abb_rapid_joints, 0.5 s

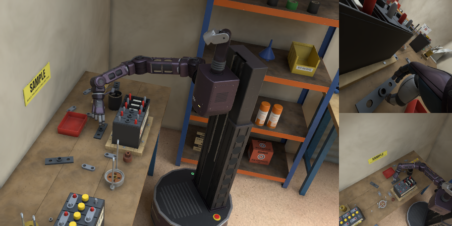R joints 77 38 -84 63 115 -65 -65, 576 -148 850, -1 0 -100, 16 99 0, 34, tips 13 16 104, 20 63 105, 6 63 105, -8 33 56, -18 33 50. Torso joints 606. Base. Camera 891 1265 2011, -36 -72 -59, -93 35 13
MoveAbsJ [77.1,37.5,-83.8,62.6,115.0,-65.3,-65.1], vmax, fine, tool0;
g_MoveTo 34.1;
Set_thumb [12.8,16.0,104.4];
Set_index [19.8,62.7,105.4];
Set_middle [5.8,62.6,105.0];
Set_ring [-8.3,33.4,55.7];
Set_little [-17.7,32.5,50.4];
Set_torso [605.6];
Set_base [0.0,0.0,0.0];

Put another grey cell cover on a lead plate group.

MoveAbsJ [75.5,37.0,-83.6,61.3,114.8,-64.4,-66.6], vmax, fine, tool0;
g_MoveTo 34.4;
Set_thumb [12.8,16.3,104.9];
Set_index [19.8,62.8,105.4];
Set_middle [5.8,62.4,105.0];
Set_ring [-8.3,33.5,55.7];
Set_little [-17.4,32.4,50.5];
